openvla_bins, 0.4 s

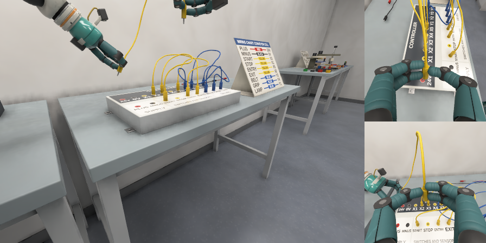R 3 -306 415, -63 -10 77, 76 -25 60, 5, tips 0 -13 130, 12 8 130, -12 11 131. L -186 -172 483, 53 46 71, 67 28 -68, 6, tips 0 13 129, 12 -10 131, -12 -11 131. Base. Head 0 23. Camera 984, 0 -92 -39

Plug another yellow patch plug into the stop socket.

135 190 146 128 129 126 0 128 128 128 128 128 128 128 128 128 137 130 140 154 139 102 0 128 128 128 128 128 128 128 128 128 128 128 128 128 128
